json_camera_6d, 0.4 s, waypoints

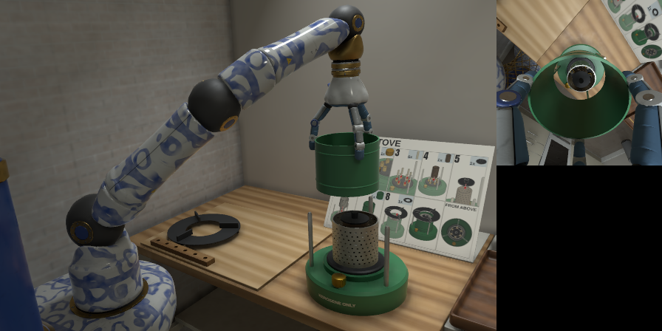R 215 -45 920, 7 96 28, 92 4 -39, 132, tips 0 -74 147, 64 38 147, -63 37 147. Base. Camera 559, -7 -96 -27
{"arm": {"position": [0.215, -0.045, 0.920], "rotation": [0.389, -0.285, 0.876, 0.918, 0.045, -0.394], "gripper": 0.132, "thumb": [0.000, -0.074, 0.147], "index": [0.064, 0.038, 0.147], "middle": [-0.063, 0.037, 0.147]}, "base": [0.000, 0.000, 0.000]}

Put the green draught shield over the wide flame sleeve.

{"arm": {"position": [0.231, 0.028, 0.912], "rotation": [0.391, -0.280, 0.877, 0.917, 0.041, -0.396], "gripper": 0.117, "thumb": [0.000, -0.051, 0.150], "index": [0.033, 0.017, 0.150], "middle": [-0.031, 0.017, 0.149]}, "base": [0.000, 0.000, 0.000]}
